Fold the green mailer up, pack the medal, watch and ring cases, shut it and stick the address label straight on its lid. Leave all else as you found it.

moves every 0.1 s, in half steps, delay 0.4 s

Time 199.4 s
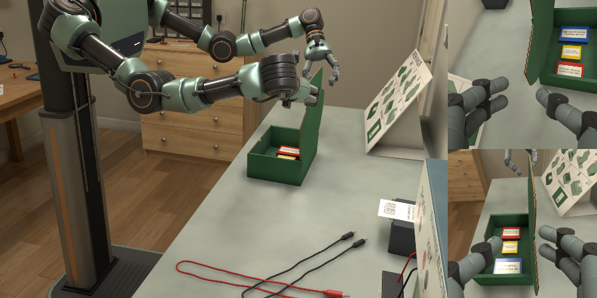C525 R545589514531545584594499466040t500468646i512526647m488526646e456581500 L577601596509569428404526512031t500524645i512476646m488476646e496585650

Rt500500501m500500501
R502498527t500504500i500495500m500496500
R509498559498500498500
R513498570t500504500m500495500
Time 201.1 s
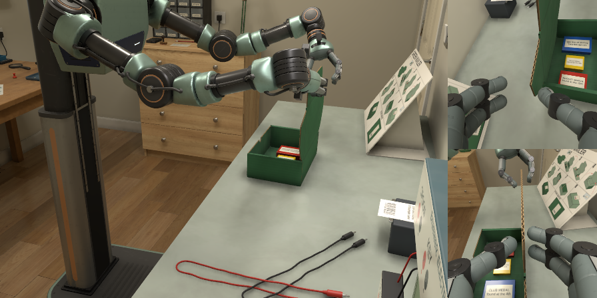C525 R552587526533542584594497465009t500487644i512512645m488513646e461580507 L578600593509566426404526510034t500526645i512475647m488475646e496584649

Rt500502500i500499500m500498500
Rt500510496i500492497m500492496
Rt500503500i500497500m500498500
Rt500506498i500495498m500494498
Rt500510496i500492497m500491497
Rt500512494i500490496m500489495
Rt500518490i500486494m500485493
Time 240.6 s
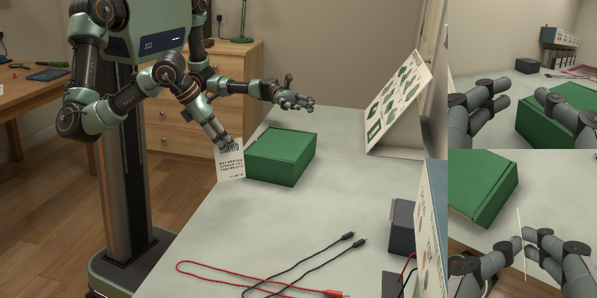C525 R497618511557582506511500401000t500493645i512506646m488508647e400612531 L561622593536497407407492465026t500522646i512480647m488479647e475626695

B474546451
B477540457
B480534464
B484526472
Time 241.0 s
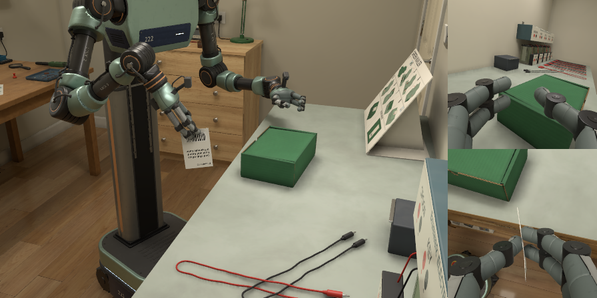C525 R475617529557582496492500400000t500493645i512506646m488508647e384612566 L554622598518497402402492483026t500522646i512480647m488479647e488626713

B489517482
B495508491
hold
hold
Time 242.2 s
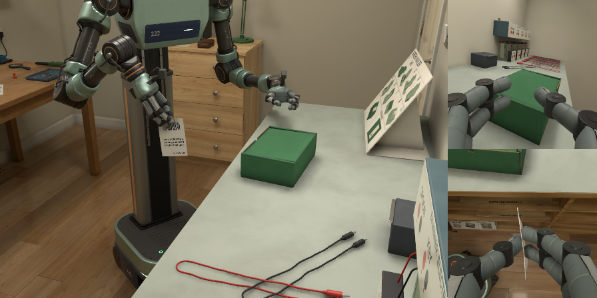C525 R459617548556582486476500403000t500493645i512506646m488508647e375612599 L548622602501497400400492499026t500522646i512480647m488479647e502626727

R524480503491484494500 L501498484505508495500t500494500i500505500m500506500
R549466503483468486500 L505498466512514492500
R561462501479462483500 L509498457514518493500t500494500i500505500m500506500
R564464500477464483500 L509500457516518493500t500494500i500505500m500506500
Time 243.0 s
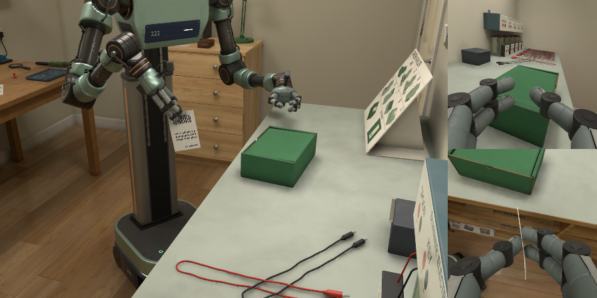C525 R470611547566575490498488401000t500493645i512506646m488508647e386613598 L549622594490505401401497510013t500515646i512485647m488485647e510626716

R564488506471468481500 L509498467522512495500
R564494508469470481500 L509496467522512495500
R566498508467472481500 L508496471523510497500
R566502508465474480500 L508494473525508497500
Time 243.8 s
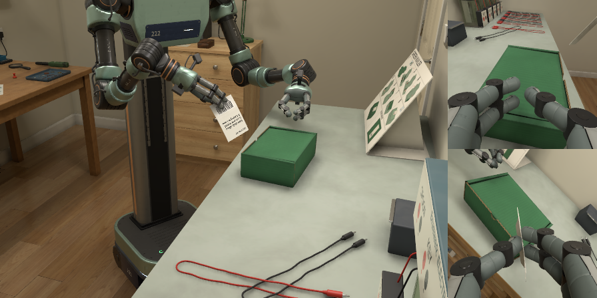C525 R499604549585552499534444424000t500493645i512506646m488508647e409616603 L552623579473537411404498528005t500511646i512490647m488490647e521619691

R570512516461480481500 L508488481526502495500
R570514517461480481500 L508488481526502495500
R567516519461482481500 L510488484525500497500
R563516520463484482500 L507488485523500497500
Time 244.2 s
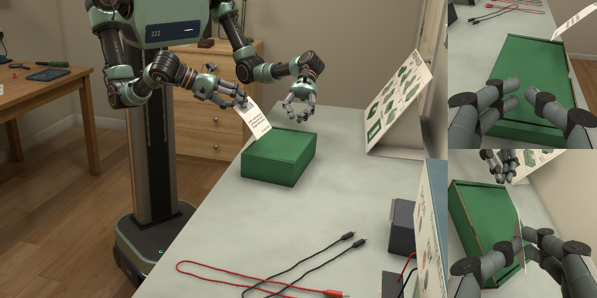C525 R512606550591542503537425445000t500493645i512506646m488508647e417616606 L554623574470551419405495532005t500511646i512490647m488490647e524614682

R538508513478490489500 L504492493515500499500
R511502506 L500494498
R495498503498500500500
hold
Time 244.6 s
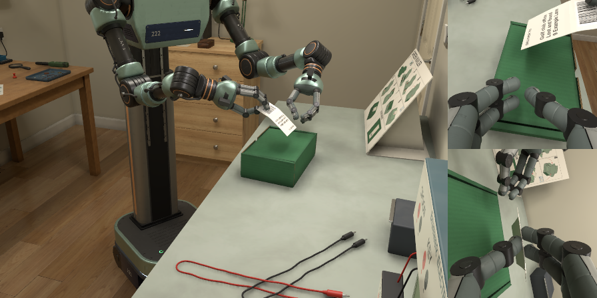C525 R530609554595529507530407479000t500493645i512506646m488508646e428614611 L557621569471567432405491531005t500511646i512490647m488490647e527604669

R498498502
hold
R498512502
R495534503501500504500
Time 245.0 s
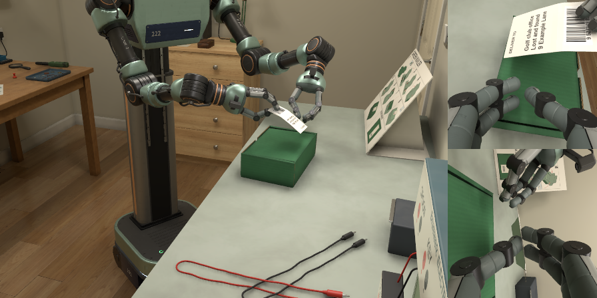C525 R533610555596527508527405486000t500493645i512506646m488508646e429613612 L557621569471570435406490531005t500511646i512490647m488490647e528602668

R493550505503500507500
R493550505504500509500
R491542504506502511500
R491536504509502516500
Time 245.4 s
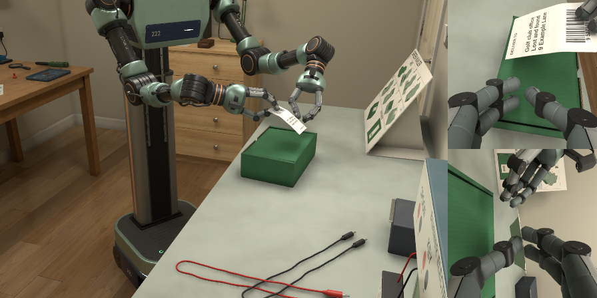C525 R533613555596527508528405486000t500493645i512506646m488508646e428614612 L557621569471570435405490531005t500511646i512490647m488490647e528602668

R493530505510500519500
R495524505508500518500
R495518503507500514500
hold
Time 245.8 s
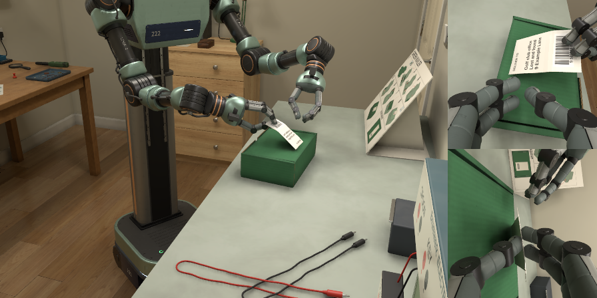C525 R532623556594534508535408482000t500493645i512506646m488508646e428614613 L557621569471570435405490531005t500511646i512490647m488490647e528602668

R498498502500500502500
hold
hold
R498498502 L483506467
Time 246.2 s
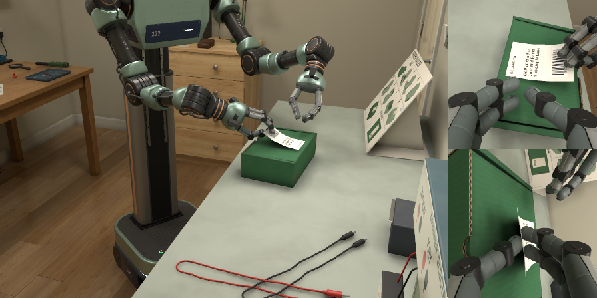C525 R531629556589543511545414476000t500493645i512506646m488508646e429613612 L557621569471570435405490531005t500511646i512490647m488490647e528602668

L470514432
L462516414
L465518418500500498500
L474524443
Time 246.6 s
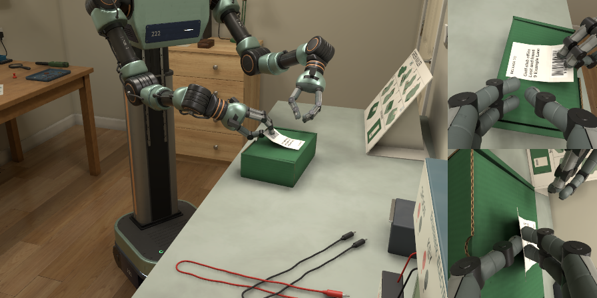C525 R531629556589544511546414477000t500493645i512506646m488508646e429613612 L557620569471570435405490531005t500511646i512490647m488490647e528602668

L484530470
R503494503 L494534490
R506492501 L498536500
R506492499t500505498i500493496 L500536502
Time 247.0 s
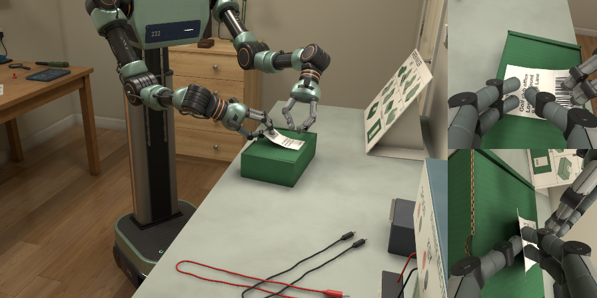C525 R531629556589544511546414476000t500493645i512506646m488508646e429613612 L549625550471571436406490532005t500511646i512490647m488490647e523592655

R506494499t500504498i500494497m500497498 L497546505
R507498497t500502499i500498499m500499499 L496546509m500494504
R505500497t500499500i500501500m500501500 L494544511m500492505
Rt500498500i500502500m500502500 L492544510507502504500m500489507
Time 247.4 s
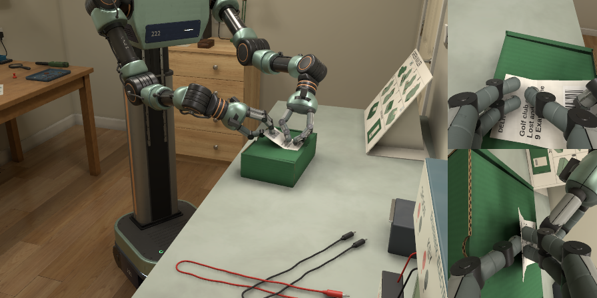C525 R531628556589544511546414477000t500493645i512506646m488507646e430613611 L548631547472570434405491531003t500511646i512490647m488494645e524590654

Rt500497500i500504500m500503500 Lm500487507
Rt500496500i500505500m500504500 Lm500485508
Rt500491500i500508500m500507500 Lm500484509
Rt500491501i500507501 Lm500482509
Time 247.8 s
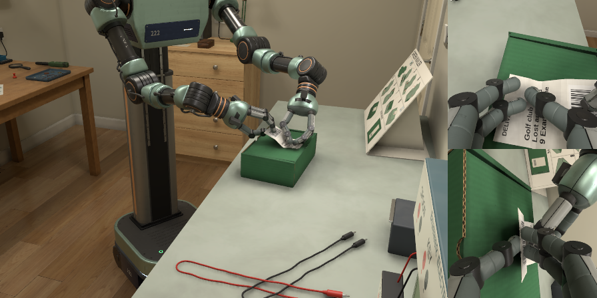C525 R532627556589544511545414477000t500492645i512506646m488508646e430612611 L549632546472569433405493531000t500511646i512490647m488498641e524589653

Rt500492501 Lm500481510
Rt500494501 Lm500479510
R500500500 Lm500478511
R493500503t500498500 Lm500478510
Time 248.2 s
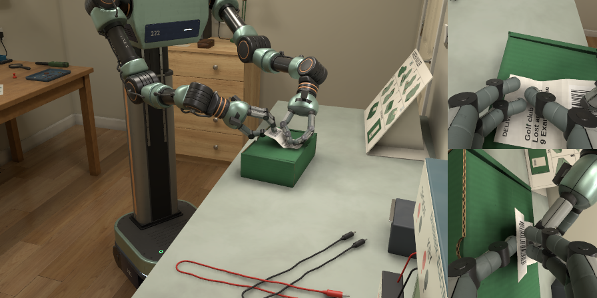C525 R532627556589544511545414477010t500486645i512512646m488513646e430612611 L549632546472569433405492532000t500511646i512490647m488498642e524588653

R486502507 Lm500476510
R480502508t500502499 Lm500473511
R476498509t500503499 Lm500470511
R471498510t500504499 Lm500467512
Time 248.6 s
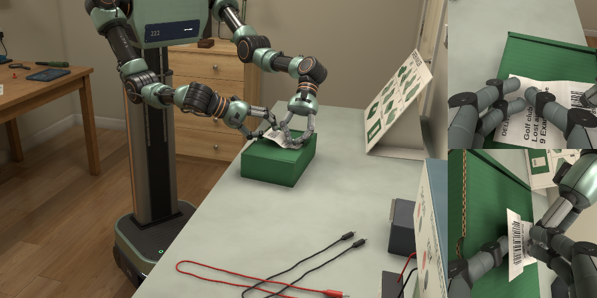C525 R531627556589544510545414477019t500479646i512516647m488516646e430612611 L549631547472569434406492532001t500511646i512490647m488497643e524589653

R471498510t500504499 Lm500463513
R462498514t500505498 Lm500461513
R453498518t500505498
R446498521502498502500 Lm500452514
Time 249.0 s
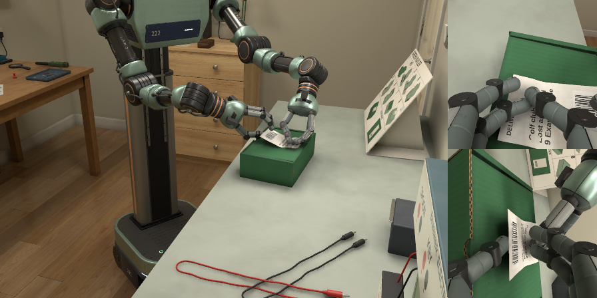C525 R529627558589544510545414477020t500479646i512516647m488516646e427615613 L548632547471569434406491532000t500512646i512490647m488503641e524589653

R446496521t500505497 Lm500448514
R467498509t500501499 Lm500447513
R496504501t500499500
Rt500498501 Lm500447510
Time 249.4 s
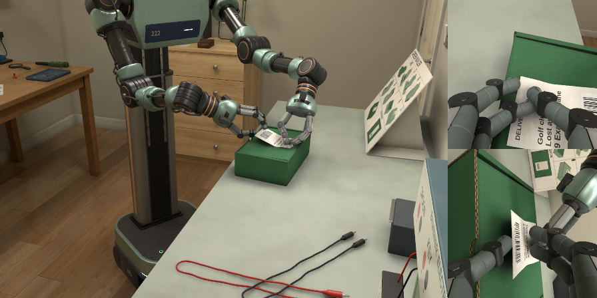C525 R522628561589544510545414477017t500481647i512516647m488516646e422619617 L547632547470569435406489532000t500514646i512490647m488507639e524589653

Lm500446510
Lm500445510
R505502495 Lm500446511
R486500491511508506500 L511532506
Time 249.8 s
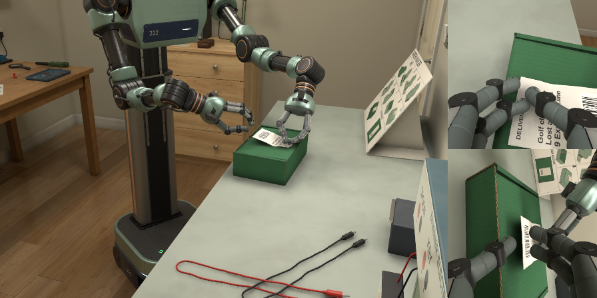C525 R515627564589544510545414477014t500484645i512516647m488516646e418620619 L546632548470570435406490532000t500512646i512490647m488502641e524588653

R453494481530522515500 L513516505m500448511
R431492477542532522500 L511502505
R424490475546536524500 L507492504m500454508
R426488475544538522500 L496492507501502496500t500501500i500499500m500463503
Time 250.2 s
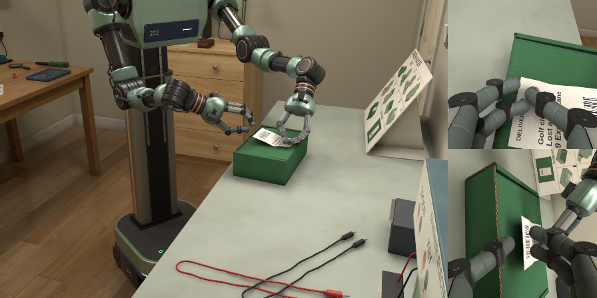C525 R515627563589545511546414476016t500483645i512516647m488516646e417621618 L546632547470570435406490532000t500511646i512490647m488500640e524589653

R427484478542540522500 L481486512497508493500m500497500
R423482485540542521500 L471478518494512489500t500500498i500500499m500483494
R423482487538544521500 L469484520492512488500t500502500i500498500m500484495
R427484486537546518500 L471490518494512489500t500504500i500496500m500493496
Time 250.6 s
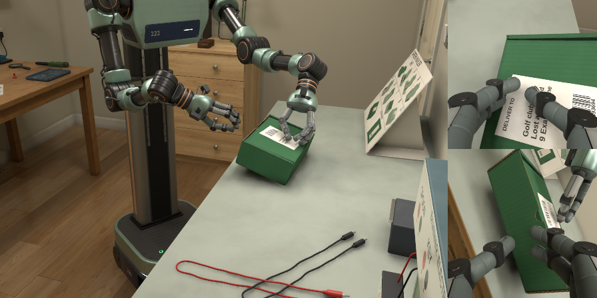C525 R502626559584554506548431445016t500483645i512516647m488516646e409622615 L548629548471571435406490532018t500511646i512490647m488463651e524589653

R428484484537548518500 L472492516495514487500m500507499
R430486484535550518500t500498500i500502500m500502500 L472492514495514487500t500504500i500496500m500511499
R431484487533552518500 L472494516494514489500m500511500
R441484491528546514500t500491500i500509500m500509500 L473492519494512489500t500503500i500497500m500512500
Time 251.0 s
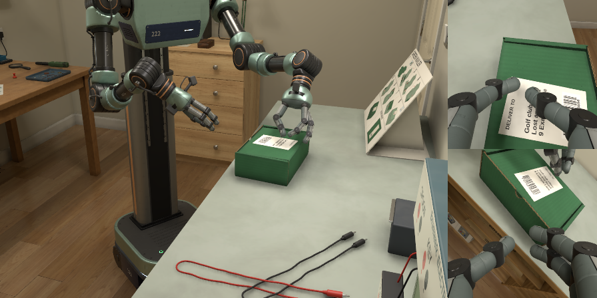C525 R484622554574567498531463412016t500483645i512516647m488516646e393620608 L543627551472571435408499540032t500513645i512488646m488439647e518597657

R452486494520536511500t500489500i500511500m500511500 L471492518495512487500m500512500
R464490496515528507500t500493500i500507500m500507500 L472492516495514487500t500503500i500497500m500512500
R470492497511524506500t500489500i500512500m500512500 L472494516494514489500m500512500
R480494500507518506500t500488500i500513500m500513500 L479494514496510491500m500512500
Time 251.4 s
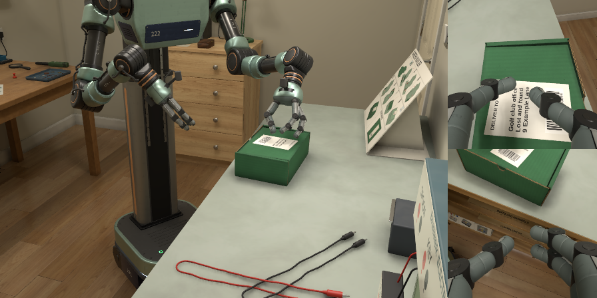C525 R468619551563577491498489401019t500481645i512517647m488518646e382616603 L537626554472571435413510549032t500517645i512484646m488451647e512602659

R491496502503508503500 Lm500512500
Ri500506500 L499498504m500512500
R502498502500500500500 Lt500498500i500501500m500500499
Lt500494498i500504499m500500499
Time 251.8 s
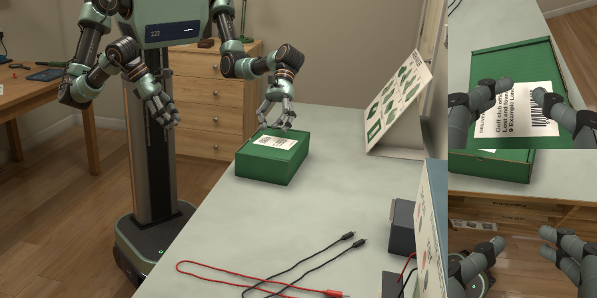C525 R460618549556581487478499402044t500469646i512530647m488530646e376613600 L531624557472571435419520556029t500520645i512481646m488466647e507606660

R500498502 Lt500499500i500500501m500501500
Lt500498499i500502499m500505499
L501498504t500504501i500498500m500506500
L501498504i500498500
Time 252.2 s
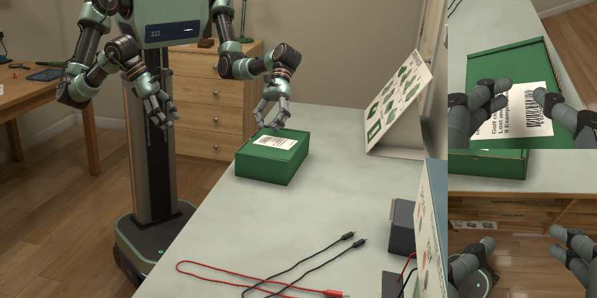C525 R460618549556582486476500403060t500461645i512538647m488538646e376613600 L530624557472571435420521557024t500519645i512481646m488475646e506606660

Lm500502501
hold
hold
R538502502498494489500t500492500i500509500m500508501 L513500495502490509500t500499500i500501500
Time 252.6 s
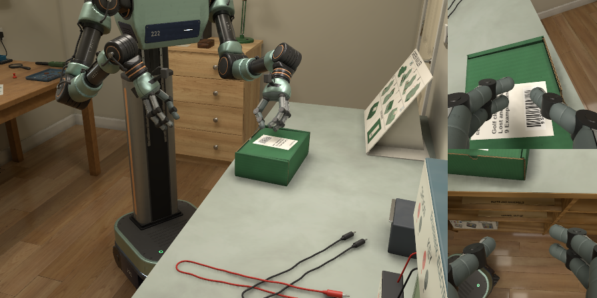C525 R460617549556582486476500403060t500461645i512538647m488538646e376613600 L530624557472571435420521556021t500519645i512482646m488479646e507606660

R580508501498486481500t500483500i500517500m500517501 L530500486506480518500t500495499i500503499m500503499
R598510501496484479500t500477500i500524500m500523500 L538502484509476523500t500495500i500504500m500505500
R600510504496484481500t500477500i500520500m500524499 L537502482509476523500t500496500i500504500
R594508509496484481500t500486500i500516499 L534502485507476522500t500496501i500503501m500504501
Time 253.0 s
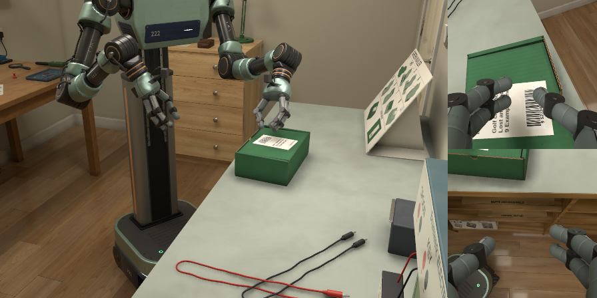C525 R461618549556581486477500403060t500461645i512538647m488538646e376613600 L530624557472571435419520556023t500521645i512481646m488480647e507606660

R592508512494482480500t500491500i500510499 L530500484508478520500t500496500i500504500m500505500
R591508514494482482500t500494500m500503500 L523512489507482516500t500496500i500504500m500505500
R591506516493484484500 L516524493504488511500t500498499i500502499m500502499
R594504519493484484500t500499499m500501500 L509534498t500495498i500504499m500504498
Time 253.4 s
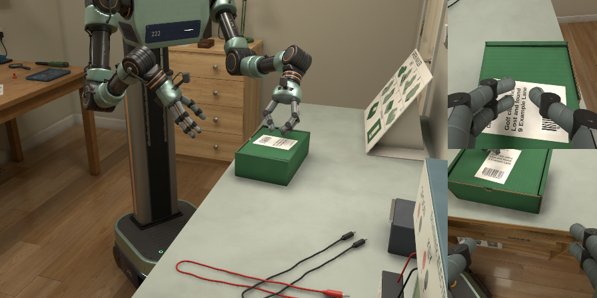C525 R485620549571570494491500400115t500433646i512565647m488567647e399619606 L539625552472571435408500539013t500515645i512485646m488485647e515600657

R591502522493482484500t500501500 L502534500500498502500t500499500i500501500m500501500
R590502526493482484500 L497538503t500496499i500503499m500504499
R582502526493484486500 L495546505t500494497i500505498m500504499
R552500516493490492500 L492546507t500492497i500506498m500504500
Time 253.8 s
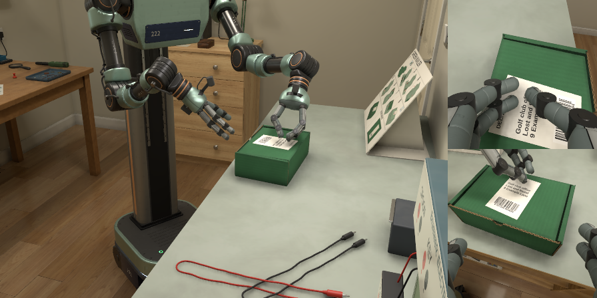C525 R505622552580561501504496400125t500428646i512570646m488570647e416618611 L543630550472571435405490530005t500511645i512489646m488489646e519596656

L492544510t500494497m500502501
R500502498
Lt500502501i500498501m500496504
Lt500504502i500496502m500495505
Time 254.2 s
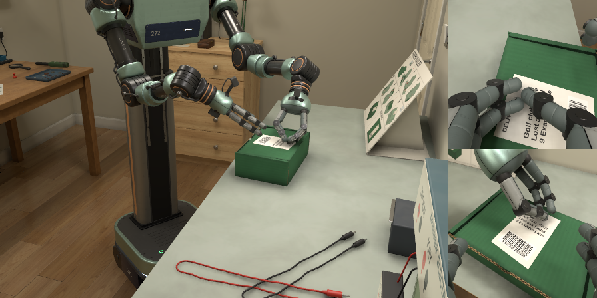C525 R522622557584553507515489402124t500429646i512570646m488570646e427615613 L544632549473569432405492530000t500505643i512493644m488496641e519596656

hold
R501500496 Lt500501500i500499500m500496504
Lt500497498i500503498m500499503
Lt500495498
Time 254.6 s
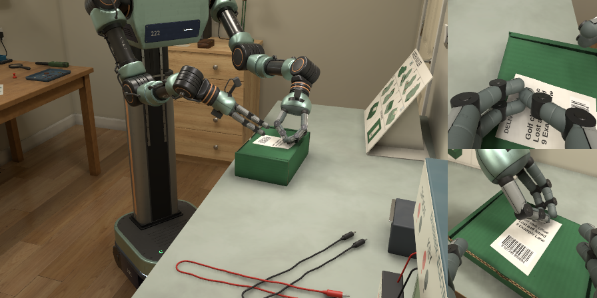C525 R522622557584553507515489402124t500429646i512570646m488570646e427615613 L545632548473569433405492530000t500506643i512493645m488496641e519596656

Lt500495498i500504499m500500503
Lt500495498i500503499
Lt500502501i500498501m500496504
L492542510t500504502i500496502m500495505
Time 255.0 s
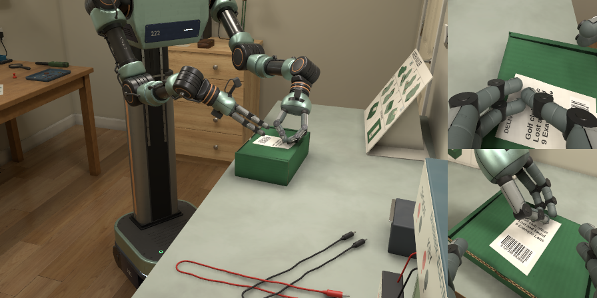C525 R522622557584553507515489402124t500429646i512570646m488570646e427615613 L545632548473569433405492530000t500507643i512493645m488496641e519596656

L500542508
L507542506t500501500i500499500m500496504
L512540503t500503501i500499501m500491506
L511538505i500499501m500487509
Lm500482511
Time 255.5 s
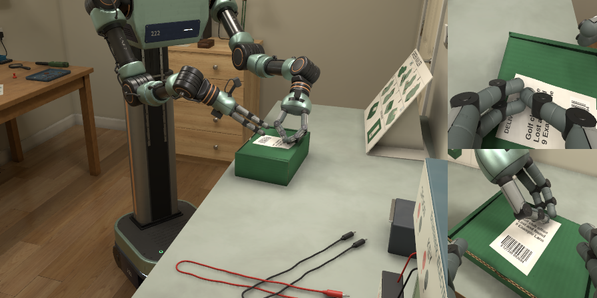C525 R522622557584553507515489402124t500429646i512570646m488570646e427615613 L545632548473569433405492530000t500508644i512492645m488498641e520595655

L502534509504500499500m500478512
L502536509m500475512
Lm500472513
Lm500469514
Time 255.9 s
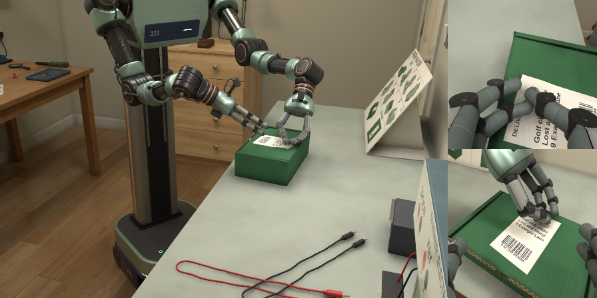C525 R522622557584553507515489402124t500429646i512570646m488570646e427615613 L547632547472569434405490530000t500512645i512490647m488505638e523591654

L495530511m500466514
L486520515m500463514
L480506518m500461513
L480486516m500462511
L493480523m500465509
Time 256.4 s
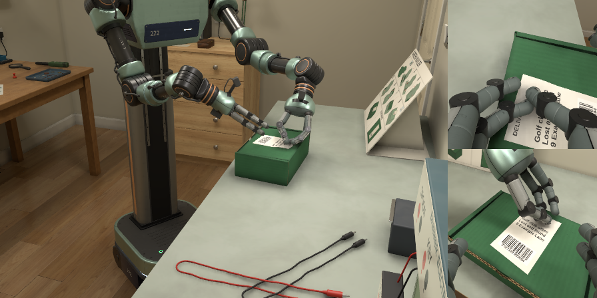C525 R522622557584553507515489402124t500429646i512570646m488570646e427614613 L547632547472570434405490529000t500512645i512490647m488504639e522591654

L511484543m500475504
L523490564m500494500
L526492575m500506498
R510502502500498502500 L520502560m500522496
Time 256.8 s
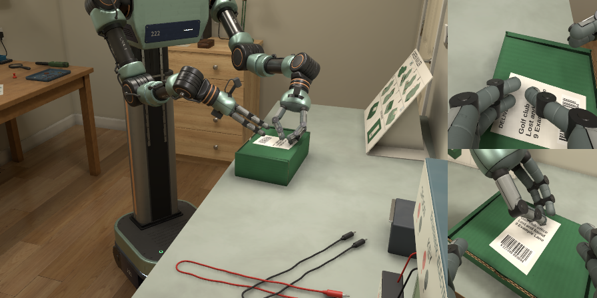C525 R523622556584553507515490402124t500429646i512570646m488570646e427615613 L544629551472571435405490529014t500511645i512490647m488471652e519597657

R531512499494492507500 L508516528m500523495
R546518494491488512500 L501524504m500518496
R551520493491488514500 L500528498m500510497
R544520495491490512500 L498532502
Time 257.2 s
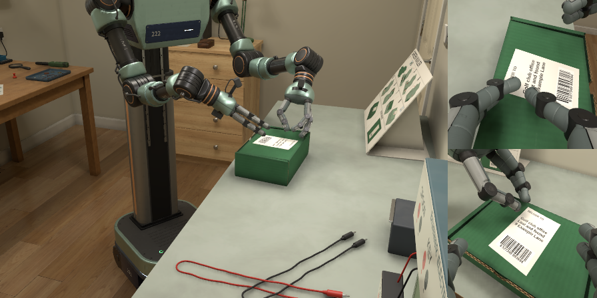C525 R523622556584554507515490402124t500429646i512570646m488570646e427615613 L549628563473571435405490529015t500511645i512490647m488468652e520604664

R531522499494492511500 L493540505m500502500
R518522500 L490544506m500501501
R507518497498498502500 L490544508
R501512496 Lm500500503
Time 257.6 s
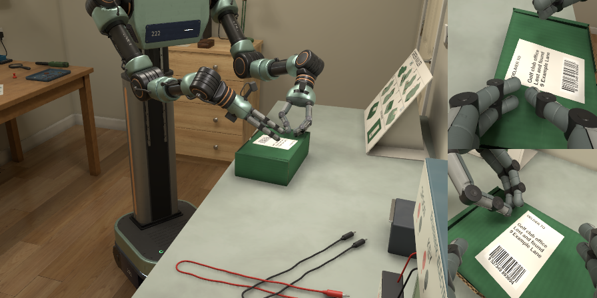C525 R534627555578562511525485404124t500429646i512570646m488570646e437606608 L550631564473570433405492530004t500511645i512490647m488490645e521606667

R500510498 Lm500499503
R500510500 Lm500499504
Lm500498504
Lm500498504
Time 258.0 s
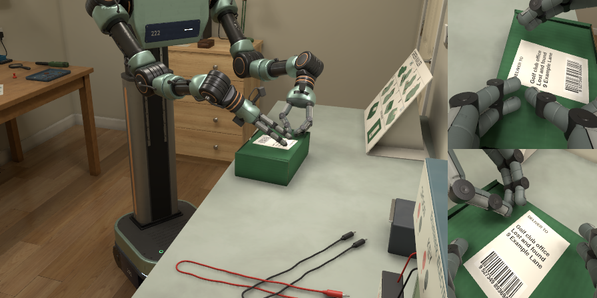C525 R536631555576564512528484405124t500429646i512570646m488570646e439604607 L551631564474569432405493530004t500511645i512490647m488491644e521606667

R500508498 Lm500498504
Rt500500499 Lm500497504
R498508498
R497508493 Lm500496505
R496508489
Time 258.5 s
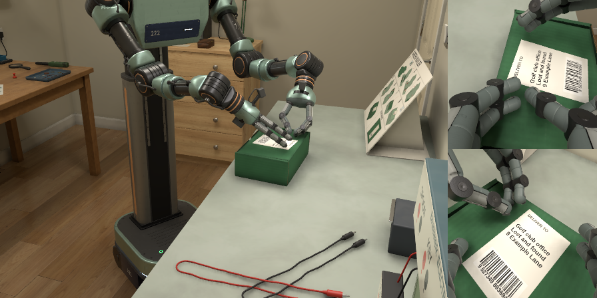C525 R536631555576564512528485405124t500429646i512570646m488570646e439603606 L551631564474569432405494530003t500511645i512490647m488492645e521606667

R495506487t500501501 Lm500495505
R493506484 Lm500494504
R493506484
R493506484t500503501 Lm500493504
R495506485t500504501
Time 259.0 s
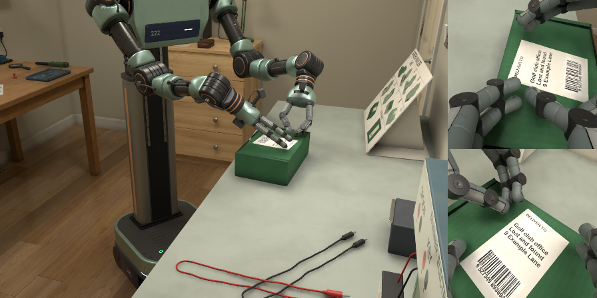C525 R536631554576564512528485405126t500427644i512570646m488570646e439603605 L551631564474569432405494530003t500511645i512490647m488492646e521606667

R497506487t500505502 Lm500493504
hold
Rt500505502 Lm500492504
hold
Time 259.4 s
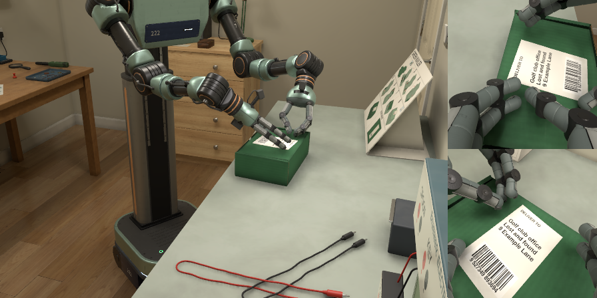C525 R535631551576564512528485405126t500427645i512570646m488570646e439602603 L551631564474569432405494530003t500511645i512490647m488492646e521606667

Rt500505502 Lm500492504
R499506494492496500500 Lm500492504
R499502494482486498500t500505502
R498508491480486498500 Lm500491505
R496520489488492499500t500505501
R493530486
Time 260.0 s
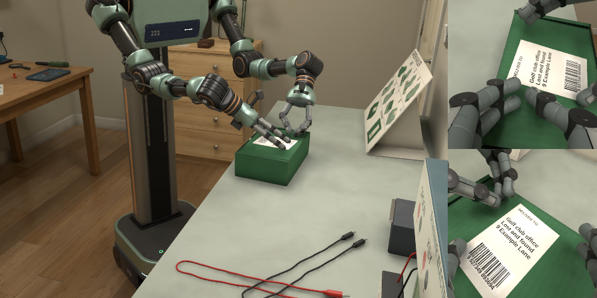C525 R535631551576564512528485405125t500428645i512570646m488570646e439602603 L551631564474569432405494530004t500511645i512490647m488491646e521606667

R490536481t500506501
R489536477
R485534474t500507502
R484534472
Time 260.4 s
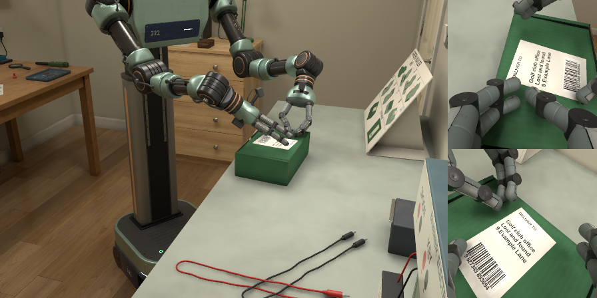C525 R535630551576563513534477409125t500428646i512570646m488570646e439601602 L550631564474569432405493530004t500511645i512490647m488490646e521606667

R482532469t500510503
R480532471t500512504
R480530471t500513504
Rt500515505 Lm500493503
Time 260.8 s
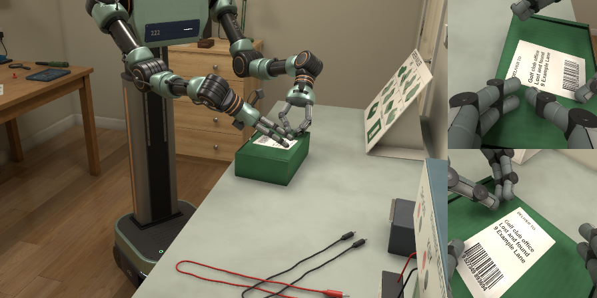C525 R536630550577562514533480408126t500425644i512570646m488570646e439599600 L550630564474568432405493530005t500511645i512490647m488490647e521606667

Rt500516505
Rt500517505
hold
R492526488485492503500t500517505 L497540505m500492504
